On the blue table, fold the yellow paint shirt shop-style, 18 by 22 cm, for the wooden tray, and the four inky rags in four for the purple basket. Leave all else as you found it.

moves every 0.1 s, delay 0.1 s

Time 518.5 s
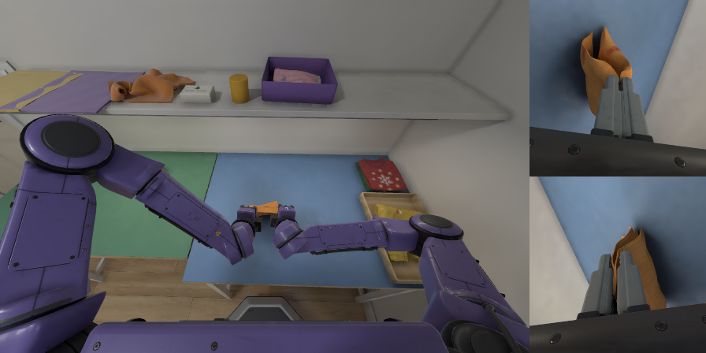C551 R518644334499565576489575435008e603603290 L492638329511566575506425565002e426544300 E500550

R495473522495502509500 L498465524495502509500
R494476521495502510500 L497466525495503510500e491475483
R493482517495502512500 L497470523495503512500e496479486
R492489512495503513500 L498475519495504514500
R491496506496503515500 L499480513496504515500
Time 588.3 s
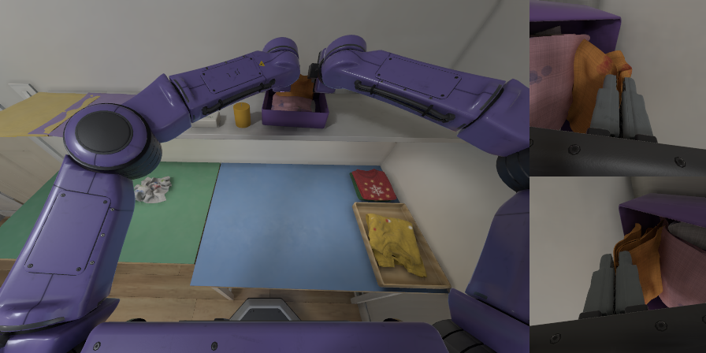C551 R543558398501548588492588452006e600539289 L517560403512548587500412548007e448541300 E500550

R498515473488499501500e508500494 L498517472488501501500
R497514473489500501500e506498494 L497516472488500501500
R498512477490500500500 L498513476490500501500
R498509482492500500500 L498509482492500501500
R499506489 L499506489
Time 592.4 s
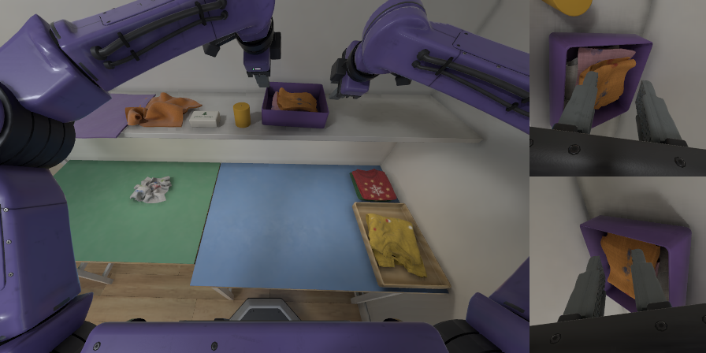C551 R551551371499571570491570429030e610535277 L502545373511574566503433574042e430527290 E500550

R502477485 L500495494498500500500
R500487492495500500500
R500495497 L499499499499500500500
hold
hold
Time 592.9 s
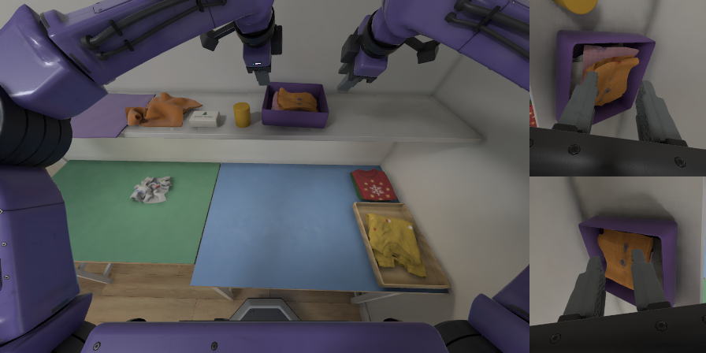C551 R552546368499575566491565425030e608532276 L502544372511575565503434575042e431527289 E500550

hold
R500501489499500499512 L499501488499500500503e494499498
R501502476498500499500 L496503476498499501500e487496494
R502505460497501498500 L492505459497499502495e478491487
R503508448496501498500 L489508447496498503500e474488482
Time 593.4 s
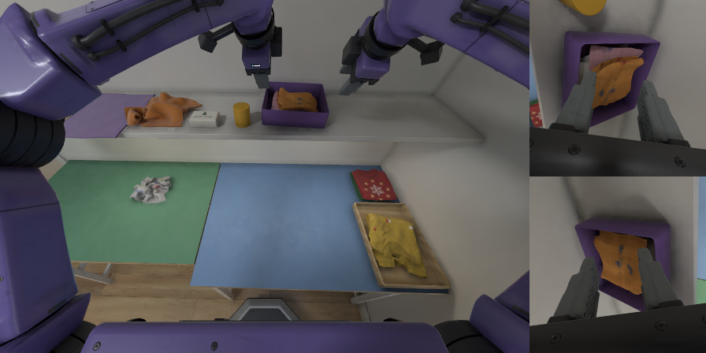C551 R552547362500576565491564424042e611532272 L501545366510576564503436577043e428526287 E500550

R504512440494501497500 L485512440495498503500e470488478
R505517438493501497500 L481518440494498503500e470490477
R507526441490501497500 L476526446491497503500e469495480
R509534446488501497500 L471535454488497503500
R511542454487501498500 L467543465486496502500
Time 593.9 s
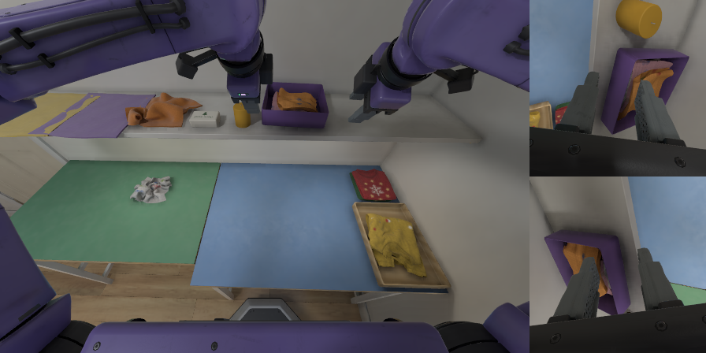C550 R554555339503582557493557418042e619534263 L494552345506582557503442582040e415523280 E500550

R512548463486500499500 L464549473486496501500
R511551470487500500500e517523492 L463552480487496500500e466519496
R511552475487500501500 L462554485487496500500
R510553478488500501500 L462554488488497500500
R510553481489500501500 L461554490488497500500
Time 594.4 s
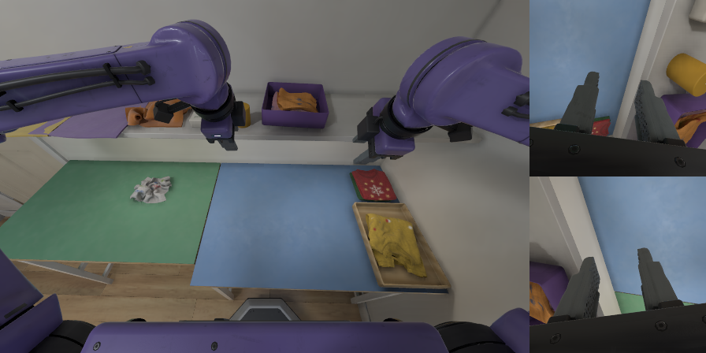C551 R559575327503590543493543410042e626543258 L479573336503590543498457590040e402529277 E500550

R509553483489500501500 L460553492489497500500
R509552484489500501500 L459552493489497500500e469531495
R509552485489500501500 L457550496489497499500
R509551486489500501500 L455548499490496500500
R509550487490500500500 L453546500490496500500
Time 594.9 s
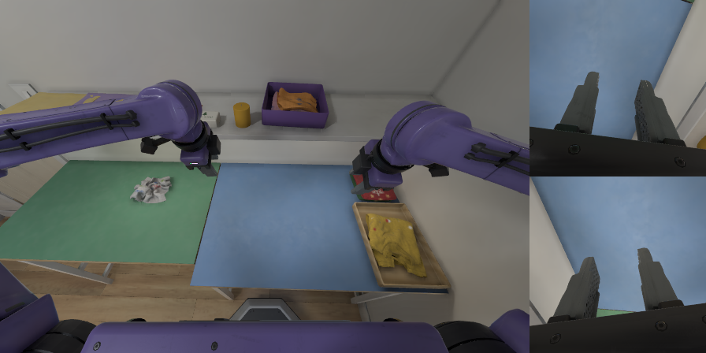C551 R563596321502596529492529405042e630552257 L462593334503596529494471596040e389541274 E500550

R509549487490500500500 L452545501492496500500
R509548488491500500500 L451543502492496500500
R508547489491500501500e505520500 L450541503493496500500e479531485
R507547490491500501500 L449540504493495501500
R507546491491500501500 L448539505493495501500
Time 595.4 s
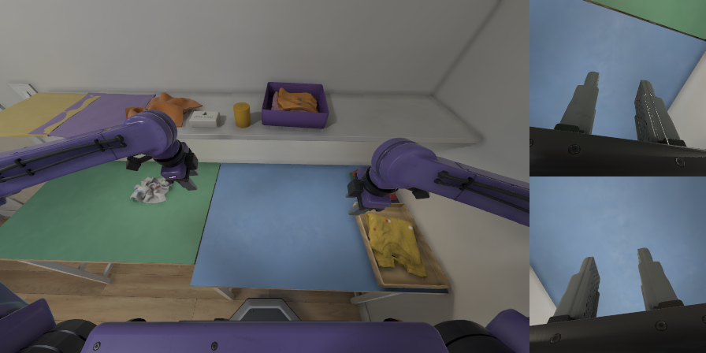C551 R566617316501599515492515401042e632559257 L441612335501598518488483598040e380553268 E500550

R507545492492500501500 L447537507493495501500
R507543492492500501500 L446535507493496500500
R507542493492500500500 L445534508493496500500
R506540494492500500500 L446531509494496500500
R505534496494500500500 L453526509495497500500
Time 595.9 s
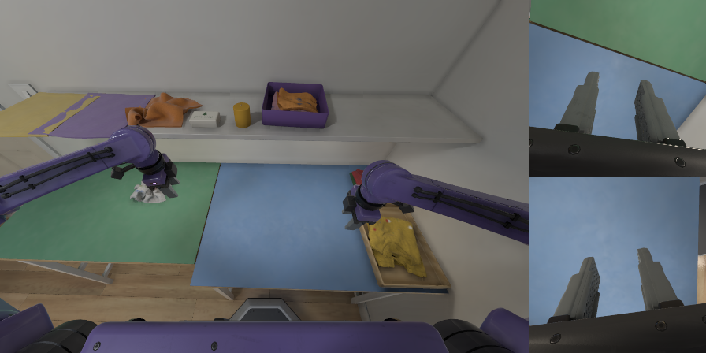C551 R569635313501600503492503400042e633563259 L419626338501600508482492598040e375561263 E500550

R504526497495501501500 L464519508496497500500
R503516498 L478512505
L489506502499499501500
hold
L499500500
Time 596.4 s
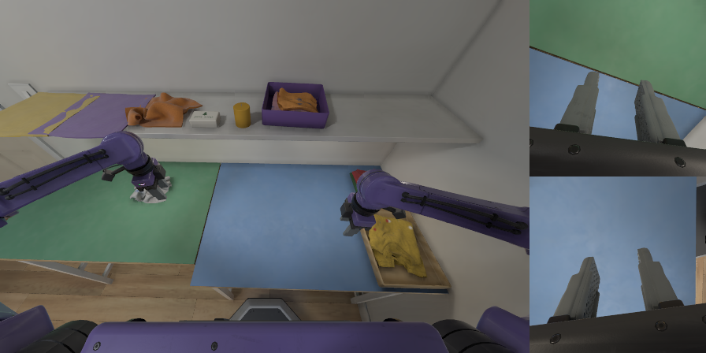C551 R570640312500600500491500400042e632564260 L412630339500600505480495598040e375563262 E500550

hold
hold
R499502500e500504500 L500501500e499505500
R500508500e500510501 L501507500e500512500
R500517500e500518501 L500517499e500519500
R500526500e500524501 L500527500e500524500
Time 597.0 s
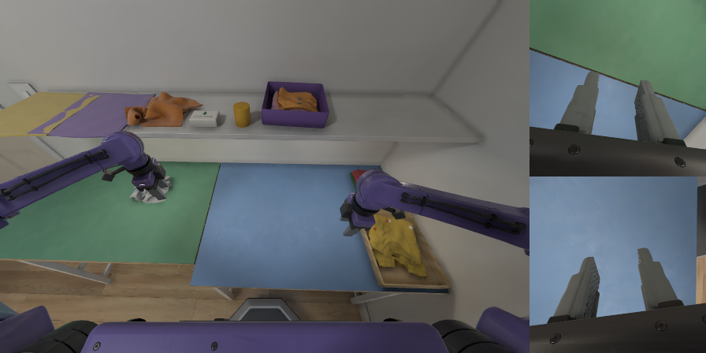C551 R570640312500600500491500400042e632565260 L412630340500600505480495598040e374564262 E500550

R500530500e500526501 L500531500e500527500
R500530500e499526501 L500531500e500527501
R500528500e500526501 L500528500e500527500
R500525500e500525501 L500525500e500525500
R500522500e500523500 L500522500e500523500
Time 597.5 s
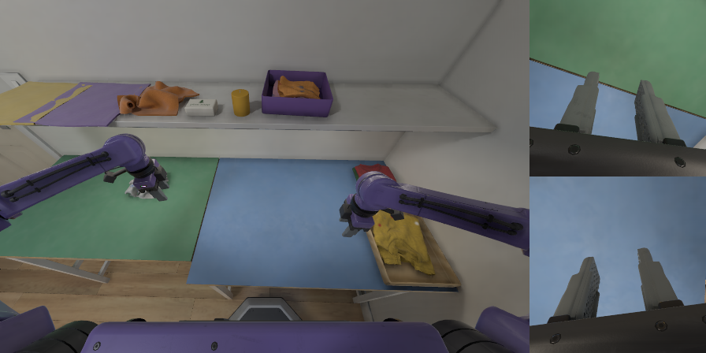C551 R570642312500600500491500400042e632565260 L412632339500600505480495598040e374565262 E500550

R500521500e500523500 L500521500e500522500
R500517500e500521499 L500517500e500521499
Re500516498 Le500515499
hold
hold
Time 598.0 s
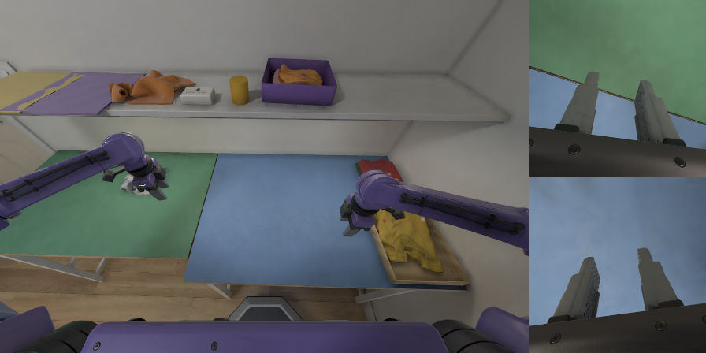C551 R570640312500600500491500400042e632564260 L412630339500600505480495598040e374564262 E500550

hold
hold
L492505505499500500500
L484510511499499500500
L472517519498499500500
L465521525498498500500
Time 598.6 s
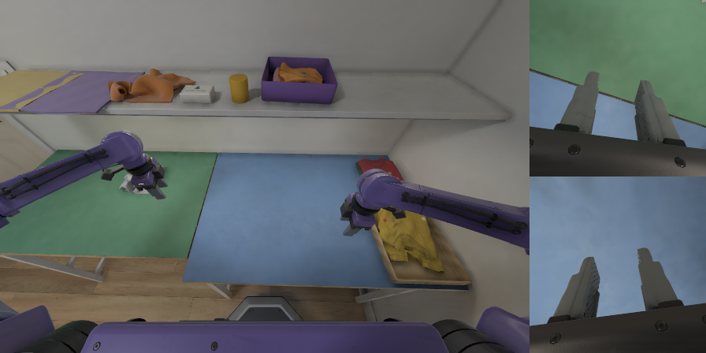C551 R570640312500600500491500400042e632564260 L408632342500600504480496598040e375564264 E500550

L459525529497498500500
L458526531
L457526532498498501500
L458526534
L458526535499498501500e521516533
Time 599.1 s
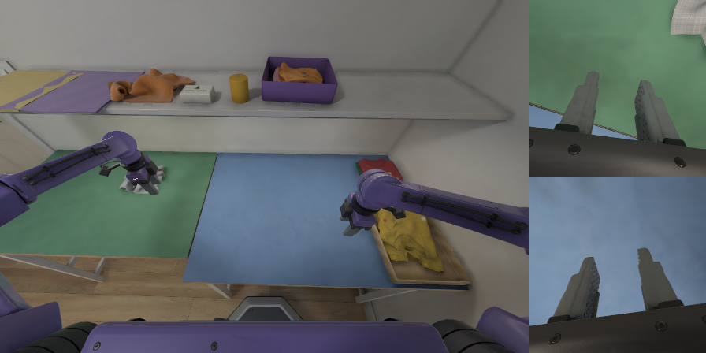C551 R570640312500600500491500400042e632564260 L393641353500600500478500597040e381565274 E500550

L460526535
L467523530
L475518523501499500500
R500500499 L485511514
hold
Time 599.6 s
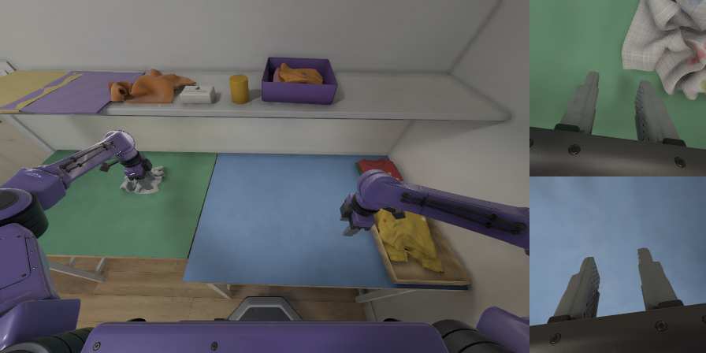C551 R570640312500600500491500400042e632564260 L379651365501600499476501597040e389573286 E500550

hold
hold
hold
L495516503500499501500
L491529505
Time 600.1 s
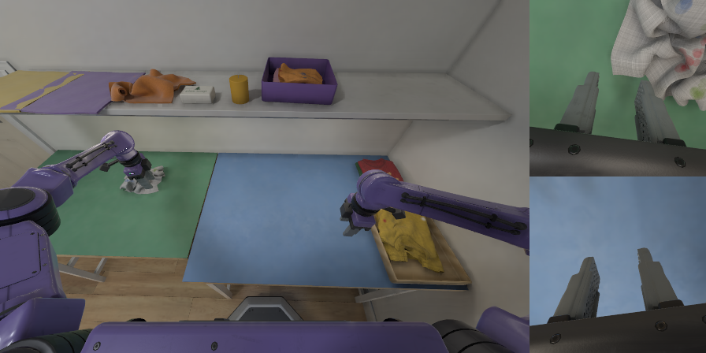C551 R570640312500600500491500400042e632564260 L378652366500600500476500597040e390574287 E500550

L492529504
L495518503501500501500
hold
L499501500
hold
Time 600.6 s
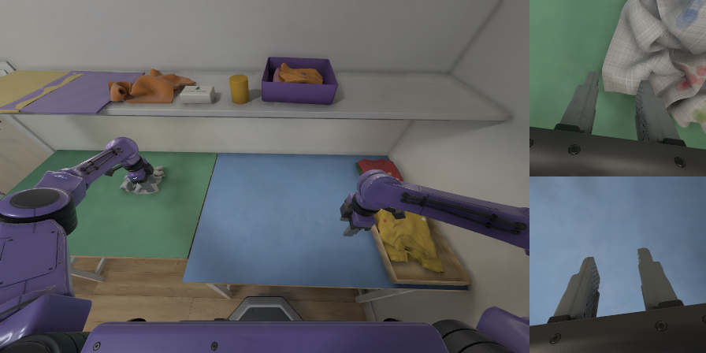C551 R570640312500600500491500400042e632564260 L376660367499600500475500597040e393578289 E500550

hold
L500502500
L500504500
L500506500
L500507500
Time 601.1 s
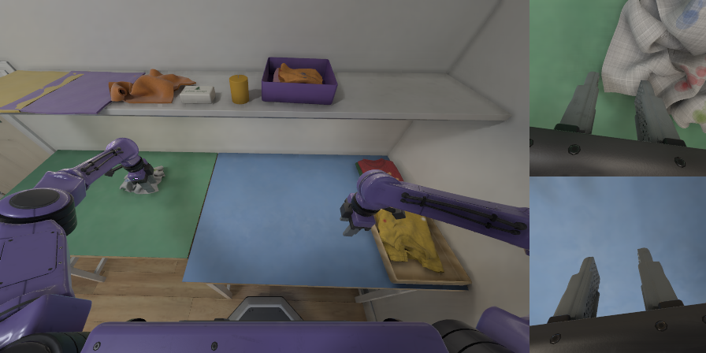C551 R570640312500600500491500400042e632564260 L376661367499600500475499597040e393579290 E500550

L500507500
L500507500
L500507500
L500507500
hold
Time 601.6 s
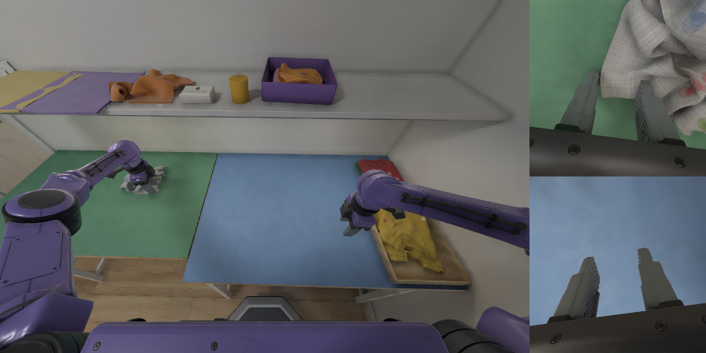C551 R570640312500600500491500400042e632564260 L375663367499600500475499597040e394580290 E500550

hold
hold
L500501499500500500490
L500501499500500500490
L500502500500500500490
